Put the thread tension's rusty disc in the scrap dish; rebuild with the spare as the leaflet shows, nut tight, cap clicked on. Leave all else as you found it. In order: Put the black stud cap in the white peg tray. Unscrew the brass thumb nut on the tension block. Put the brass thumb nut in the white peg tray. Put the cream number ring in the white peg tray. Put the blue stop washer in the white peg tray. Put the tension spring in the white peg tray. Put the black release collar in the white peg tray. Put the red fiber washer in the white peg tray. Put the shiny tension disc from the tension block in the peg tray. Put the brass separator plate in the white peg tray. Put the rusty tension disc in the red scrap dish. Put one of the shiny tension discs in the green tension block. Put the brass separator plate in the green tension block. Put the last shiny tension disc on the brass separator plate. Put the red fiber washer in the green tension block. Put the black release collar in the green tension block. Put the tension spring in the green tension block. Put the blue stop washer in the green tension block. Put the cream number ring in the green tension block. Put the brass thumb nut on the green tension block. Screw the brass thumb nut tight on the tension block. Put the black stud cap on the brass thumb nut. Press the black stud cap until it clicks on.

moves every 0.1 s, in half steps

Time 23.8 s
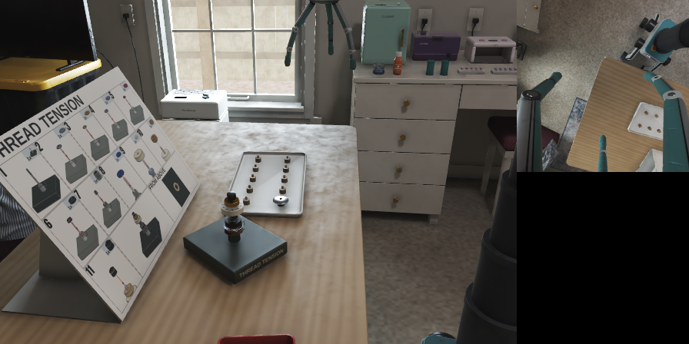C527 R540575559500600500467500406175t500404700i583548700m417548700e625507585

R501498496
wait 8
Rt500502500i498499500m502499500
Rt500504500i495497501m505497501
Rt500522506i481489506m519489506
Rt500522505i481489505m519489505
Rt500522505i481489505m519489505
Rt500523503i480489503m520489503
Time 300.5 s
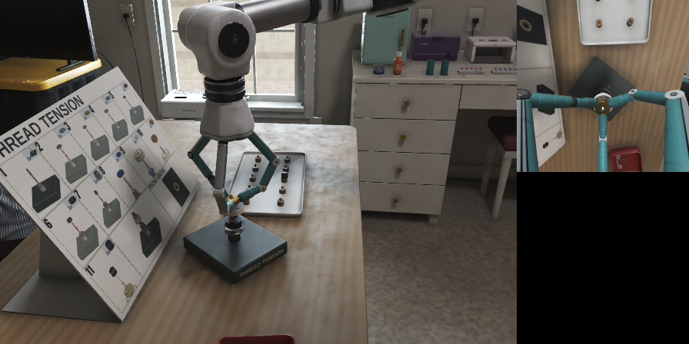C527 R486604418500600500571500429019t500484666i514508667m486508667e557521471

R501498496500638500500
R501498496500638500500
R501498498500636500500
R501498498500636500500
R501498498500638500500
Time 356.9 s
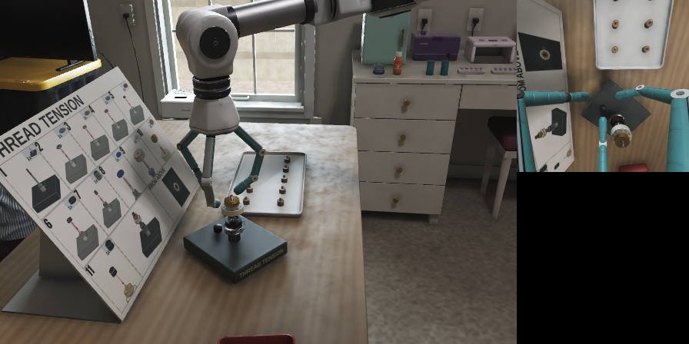C527 R479608433500600500579500438046t500470671i526515673m475515672e558522473

R499500481t500510492i492495490m508495491
R499500481t500507499i493496498m507496498
R499498481t500505500
R499498481t500504500i496498500m504498500
R499500481t500503499i498499499m502499499
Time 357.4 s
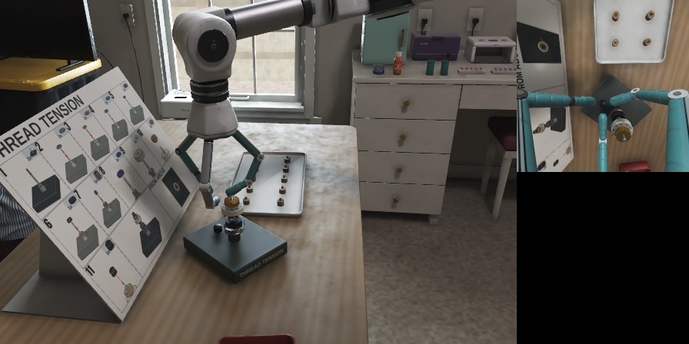C527 R479608429500600500579500438026t500481667i517510668m483510668e557522471

R499500481t500506497i494497497m506497497
R500500484t500501499i498499499m502499499
R500498485t500504498i495497498m505497498
R500498485t500498502i502501502m498501502
R500498485
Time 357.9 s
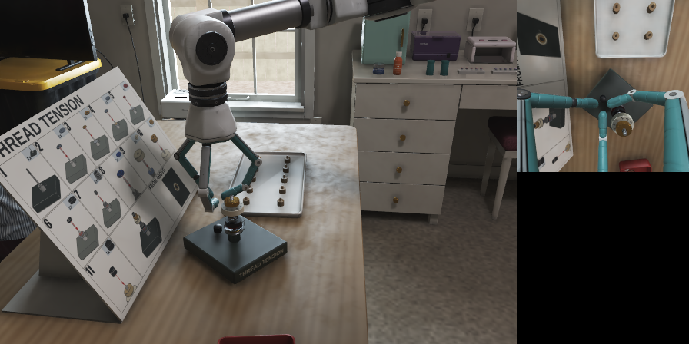C527 R478609426500600500579500438018t500484666i513508666m487508666e556523469

R500498485
R499500487
R501498490
hold
R501500496
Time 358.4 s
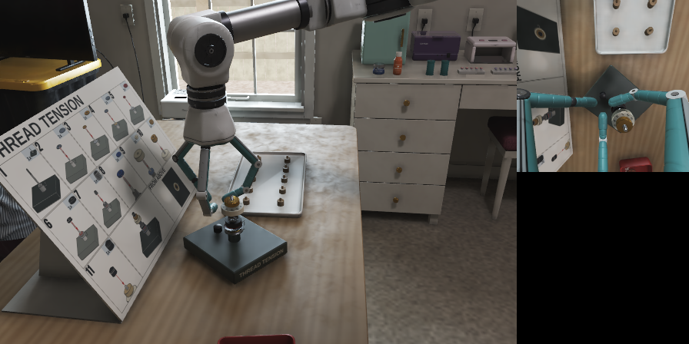C527 R478609425500600500579500438022t500482667i515509668m485509667e555523468

R501504496
R501514496
R501522496
R502528499
R502530499
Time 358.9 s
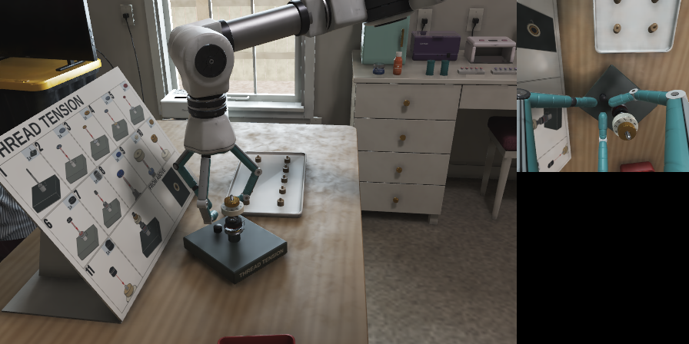C527 R478612424500600500579500438022t500482667i515509668m485509667e555525467

R502524499
R501516498
hold
hold
hold
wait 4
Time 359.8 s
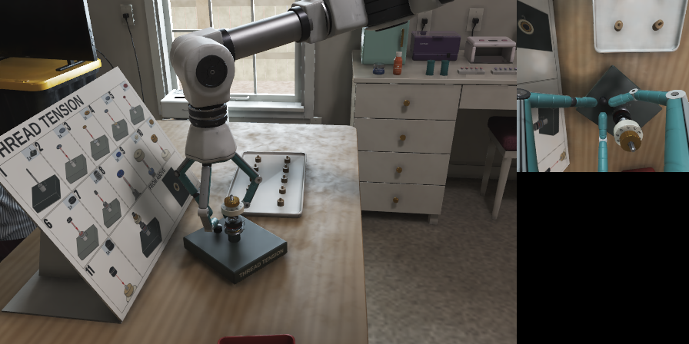C527 R478616425500600500579500438022t500482667i515509668m485509667e555526466

R503510497
R503522497
R503528497
R501524496
R501514496
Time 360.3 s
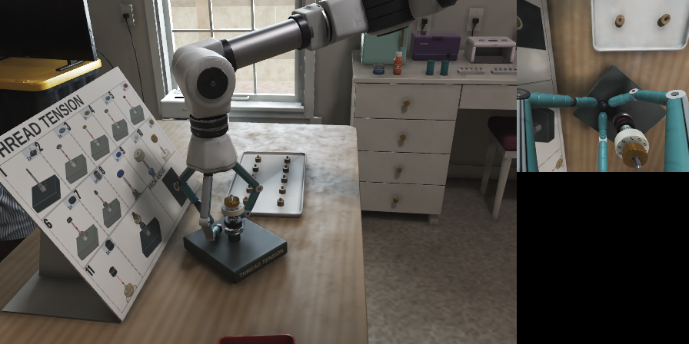C527 R478620424500600500579500438022t500482667i515509668m485509667e555528465

R501508498
hold
hold
hold
Rt500503500i498499500m502499500
Rt500505500i496498500m504497500
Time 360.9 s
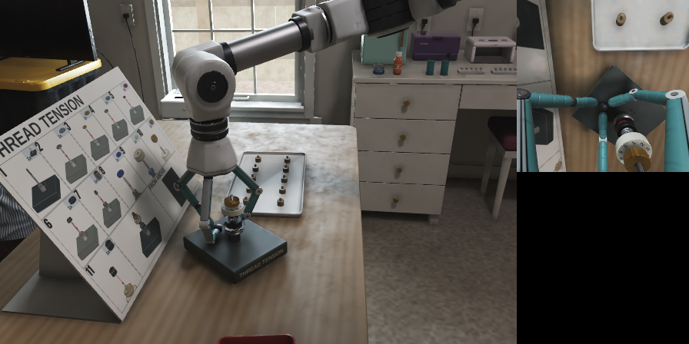C527 R478622425500600500579500438020t500484667i514508668m486508667e555529465

Rt500505500
Rt500505500i496497500m504497500
Rt500501499i498499499m502499499
Rt500503497i496498497m504498497
Rt500505496i493496495m507497495
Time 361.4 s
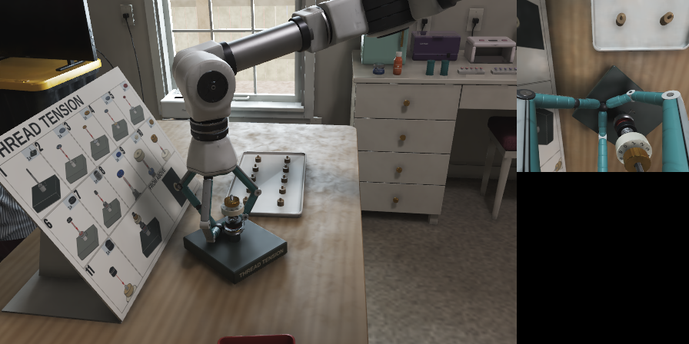C527 R478622425500600500579500438011t500488666i511506667m490506667e555529465

hold
Rm506497497
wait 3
R503490497
R503478497
R501454498
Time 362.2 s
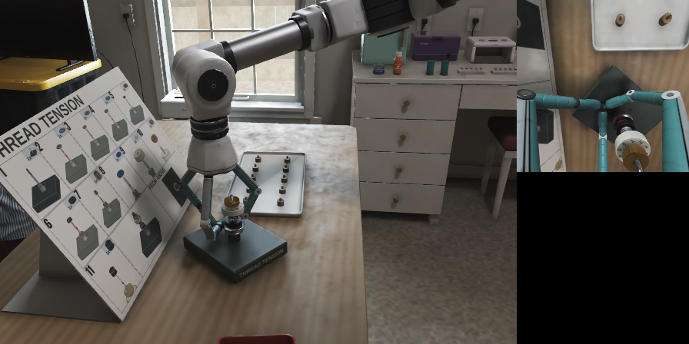C527 R478621424500600500579500438010t500489666i511506666m490506666e555529466

R501434498
R501420496
R503416497
R503418495
R509426490
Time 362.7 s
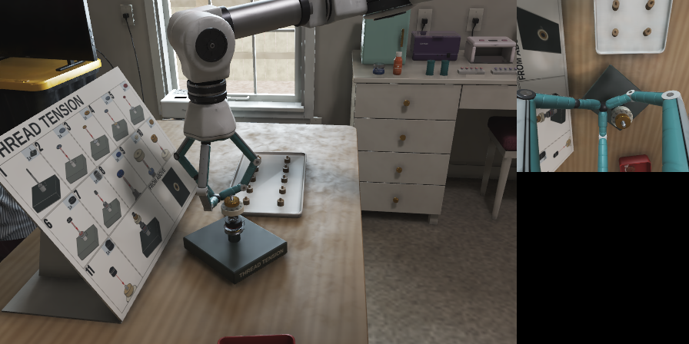C527 R478605424499600500579501438010t500489666i511506666m490506666e555521469

R522446481
R532470471
R535488470
R532498473
R524504479
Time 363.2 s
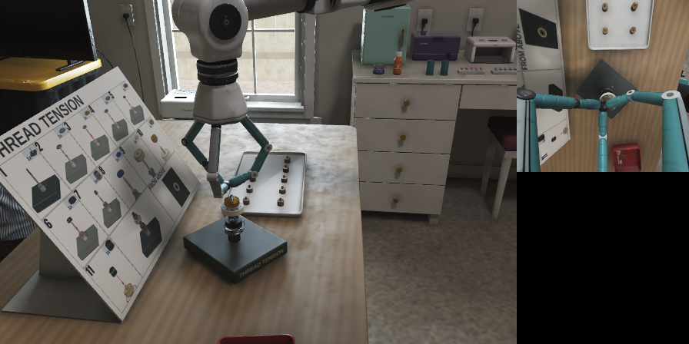C527 R484599420500600500579501438010t500489666i511506666m490506666e556519471

R516504486
R509502490
hold
hold
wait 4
R501500498
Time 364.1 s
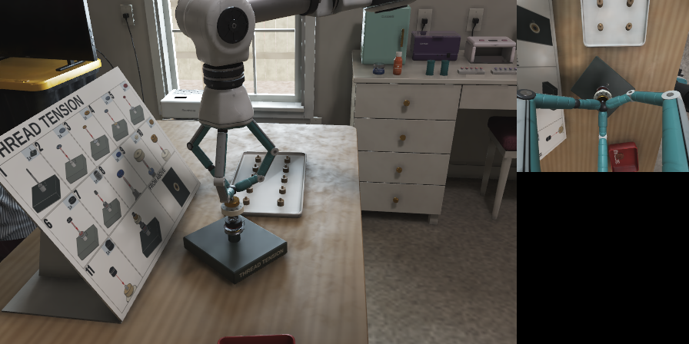C527 R486599418500600500579500438010t500489666i511506666m490506666e557520471

R499502498
hold
R501504498
R501504498
R503506497
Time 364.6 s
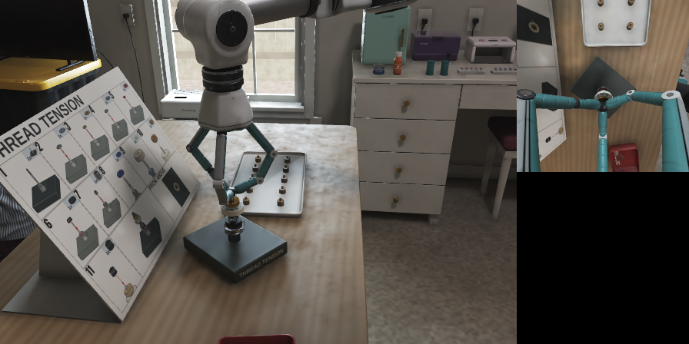C527 R485601418500600500579500438010t500489666i511506666m490506666e557520471

R503504497
R503504497
R501502498
hold
hold
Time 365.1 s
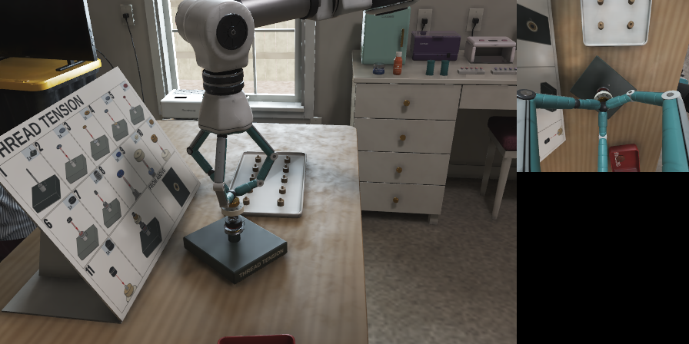C527 R485602418500600500579500438010t500489666i511506666m490506666e557521471

R501500498
hold
R502502499
R502502499t500503499i493497496m505496497
R502502499
R501502498
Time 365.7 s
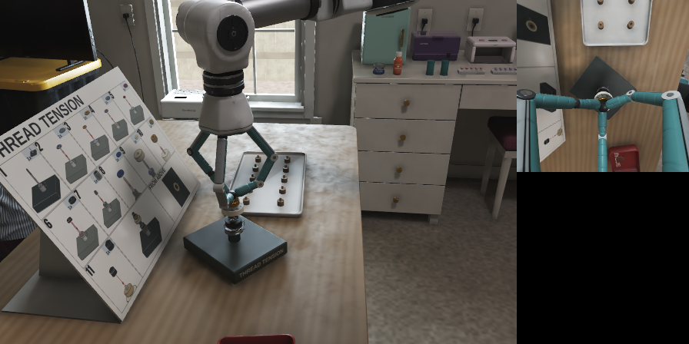C527 R485602418500600500579500438010t500489666i510506666m489505666e557521471

R501502498
hold
hold
R503502497
R503504497
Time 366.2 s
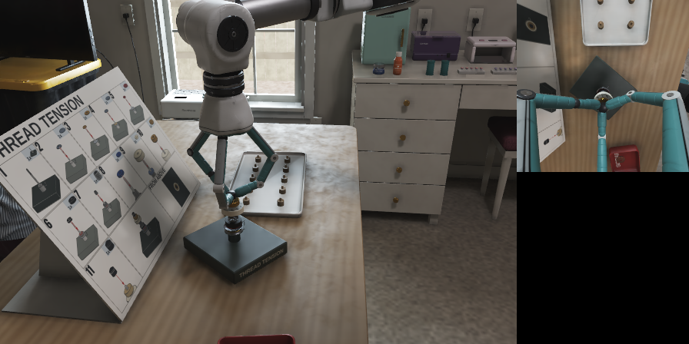C527 R485602418500600500579500438010t500489666i510506665m489504666e557521471

Rt500504498i495497498m507498497
R503504497
R503504497
R503506497
hold
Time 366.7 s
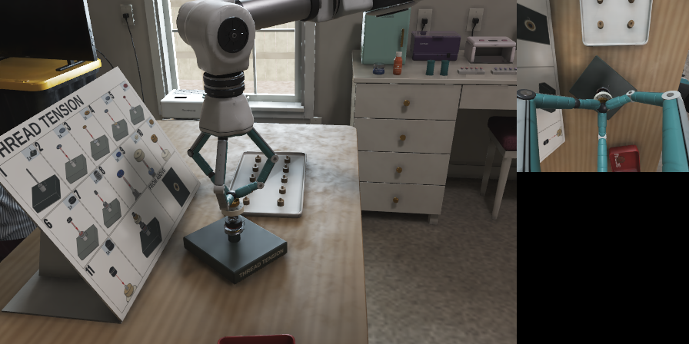C527 R486603418500600500579500438010t500489666i510506665m490505666e557521471

hold
hold
R502502499t500502499i497498499m503499499
R502500499t500499500i499500500m501500500
R501498498i501500500m499500500
Rt500498500i502501500m499501500
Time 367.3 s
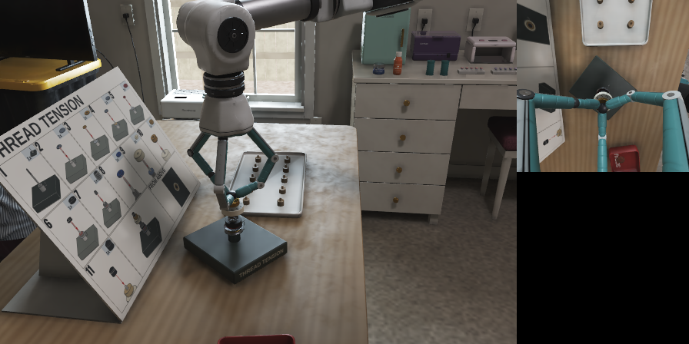C527 R486603418500600500579500438012t500488666i510506665m489505666e557521471

Rt500498500i502501500m498501500
R503498497t500497500i502502500m498501500
Rm498501500
Rt500498501i502501501m498502501
Rt500498501i502500502
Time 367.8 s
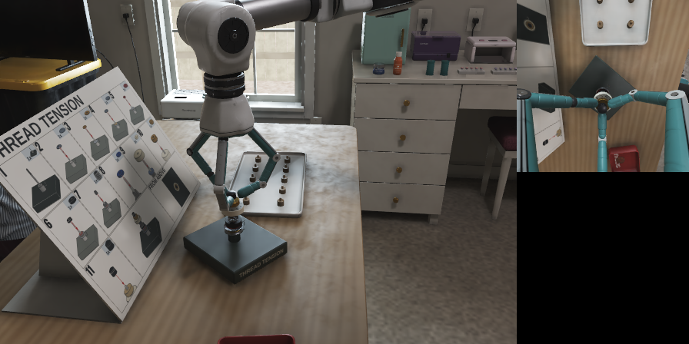C527 R486603418500600500579500438020t500484667i514508666m486508667e557521471

Ri502500502
Rm499501501
hold
R501492498
R501484498
R501476496
R503474497
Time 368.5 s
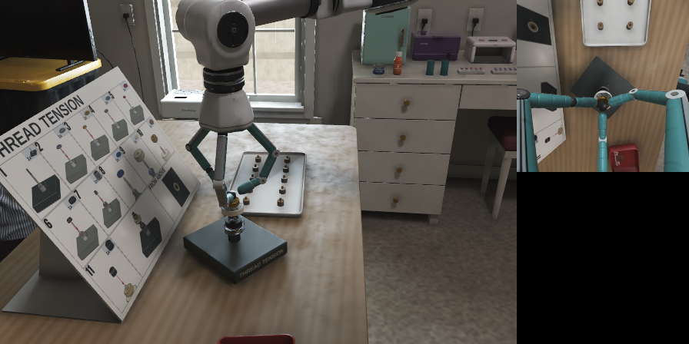C527 R486600418500600500579500438022t500483667i515508667m485509667e557520471

R503478497
R501486498
R501492498
hold
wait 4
Rt500504500i496498500m504498500
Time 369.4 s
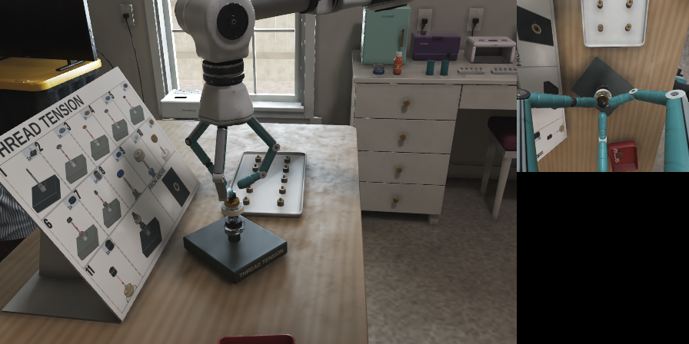C527 R486598418500600500579500438022t500483667i515508667m485509667e557519472

hold
Rt500504500i496498500m504498500
Rt500504500i496498500m504498500
Rt500504500i496498500m504498500
Rt500504500i496498500m504498500
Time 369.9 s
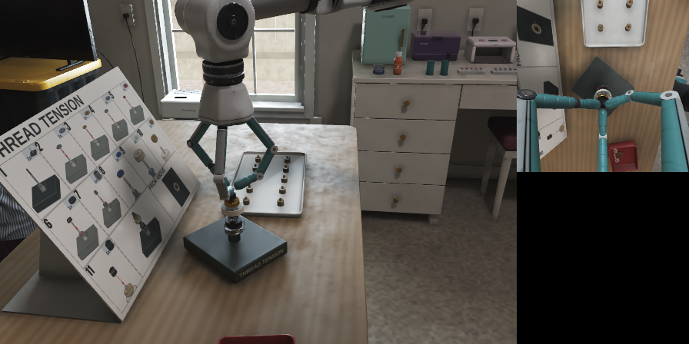C527 R486598418500600500579500438008t500490667i509505667m491505667e557519472

Rt500504500i496498500m504497500
Rt500504500i496498500m504497500
Rt500504500i496498500m504497500
Rt500504500i496498500m504498500
R501500496t500502499i497498498m504498498
R501504496t500503498i496497497m505498497
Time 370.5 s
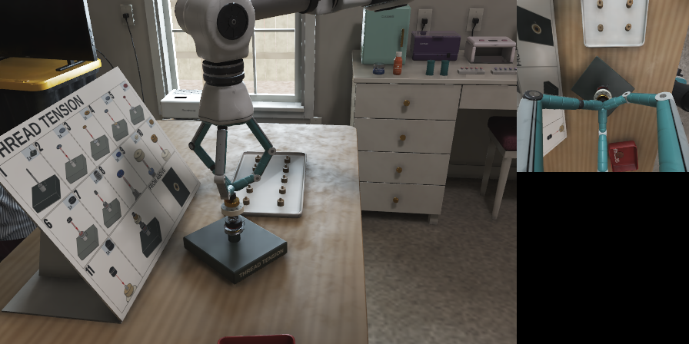C527 R486598418500600500579500438000t500494668i505503669m495503669e557519472

R501508496t500503498
R501508498
R502508499
R502512499t500506497i492496496m508495495
R502514499t500509495i488493493m512493492
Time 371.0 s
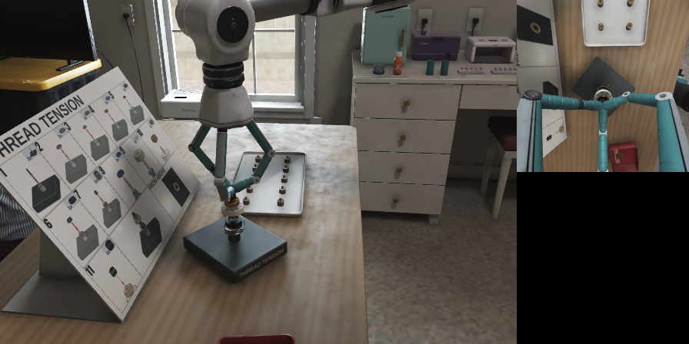C527 R486599418500600500579500438000t500495667i505503667m495503668e557520471

R502516499t500509494i488493492m513493492
Rt500509495i488493493
hold
hold
R501498498500500500500
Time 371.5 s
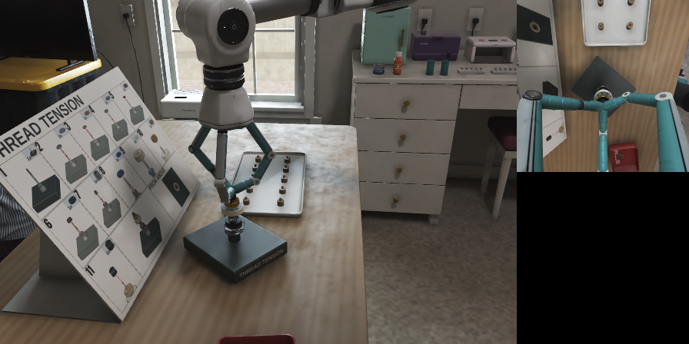C527 R485600418499600500579501438000t500496665i504503666m496503667e557520471

hold
hold
R501500498
R503498497
hold
hold
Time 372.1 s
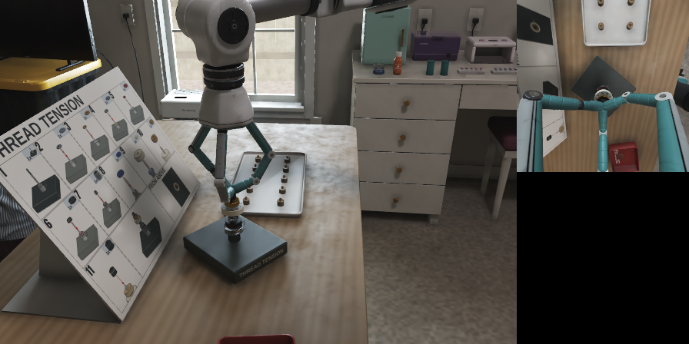C527 R485600418499600500579501438000t500496666i504503667m496503667e557520471

R501498498
R501500498t500507496i489494494m511494494
R502506499t500499506i498499506m502499506
R502514499t500480522i517510523m483510523
R502516499501500498500t500465528i526516526m474516526
Rt500468522i527516522m470517523
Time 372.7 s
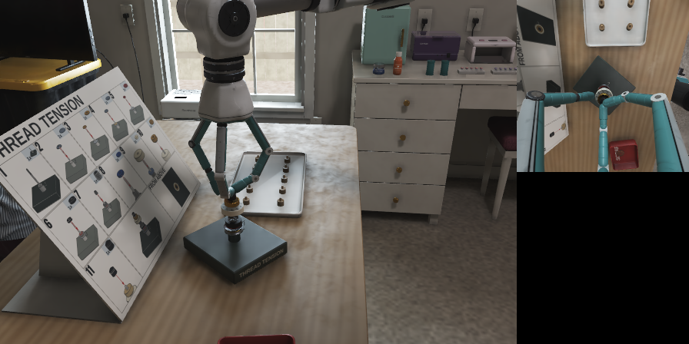C527 R485597418498600500579501438011t500476688i505503677m496503677e556519472

Rt500481509i527516518m464520520
Rt500494503i533518517m458522519
Ri538520517m454523518
Ri542525520m492504502
Ri543526519m506497499
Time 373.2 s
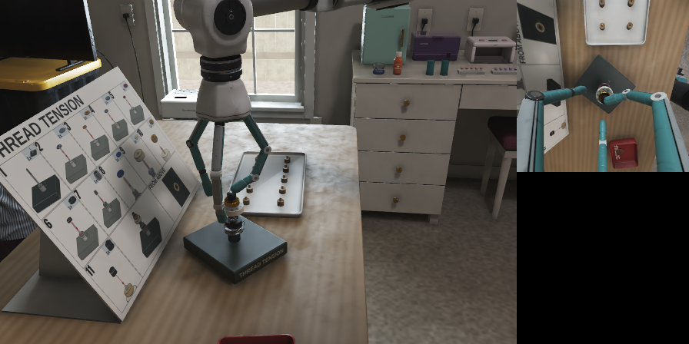C527 R485597417499600500579500439058t500458697i510504679m454526698e556519471

Rt500501500i543527519m511495499
Ri544528518m507496499
Ri545529517
Ri546530517
Ri547531517
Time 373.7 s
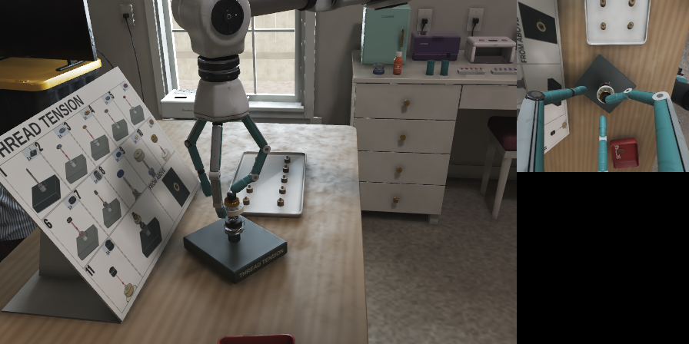C527 R484596417499600500579500439052t500458697i512505680m463521697e555519470

Ri547531516
R515538506i548532516
R515526506i549533515
R515510506i549534515
R515484506i550534514
R504432501i499498502
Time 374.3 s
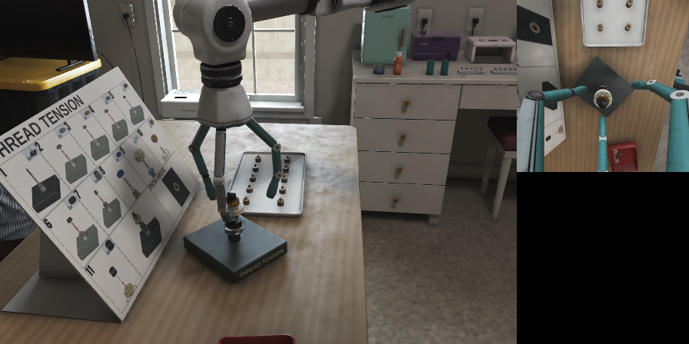C527 R486598418501600500579499438090t500458697i560538695m463521697e556519471

R503400495i480485502
R502394494i477484502
R502406494
R501426496i494496500
R503448497
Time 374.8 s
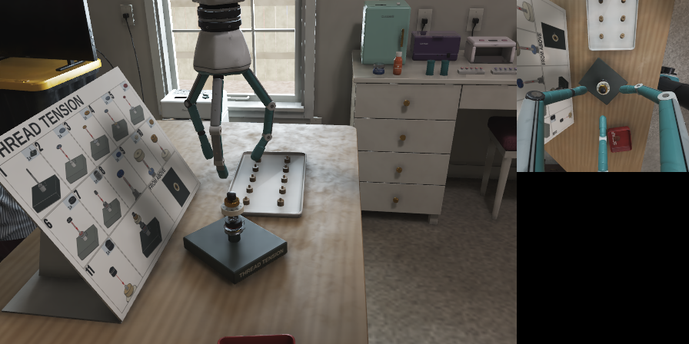C527 R486578418500600500579500438072t500458697i537522697m463521697e555510473

R501466498
hold
hold
hold
R503498497
